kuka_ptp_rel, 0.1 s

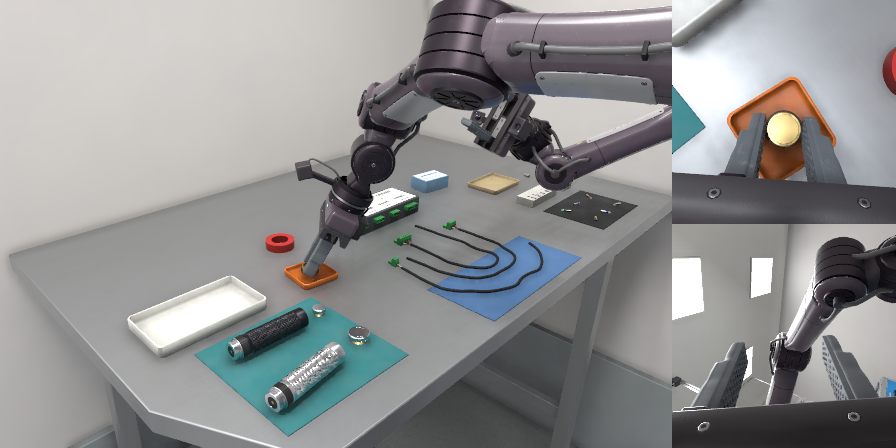R joints 63 22 -101 52 75 59 -156, 570 13 274, -8 88 46, 14 47 -87, 59. L joints 89 19 -120 54 -64 -11 1, 672 284 26, 28 37 -89, 79 -61 0, 28. Torso joints 734. Camera 2 756 472, 72 -56 -41, -62 -79 0

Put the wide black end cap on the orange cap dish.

R: PTP_REL {A1 0.06, A2 0.14, A3 -0.06, A4 0.15, A5 0.03, A6 -0.05, A7 0.02}
L: PTP_REL {A1 -0.15, A2 0.05, A3 -0.06, A4 -0.01, A5 0.18, A6 -0.06, A7 -0.01}
L: GRIP(0.0)
